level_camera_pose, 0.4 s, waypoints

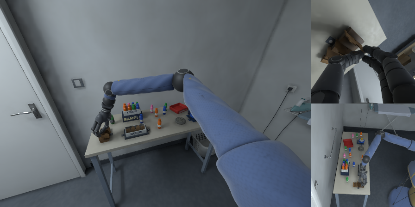R -405 526 578, -37 91 -19, -39 -34 -85, 0, tips 0 -8 176, 15 8 178, -15 7 177. Base. Head -19 26. Camera 598, 0 44 90, 100 0 0
R399632395463591481461466415000t500500500i500500500m500500500 B500500500 E500500

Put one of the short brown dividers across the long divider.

R399627395463591480461466415000t500509496i500493496m500494498 B500501500
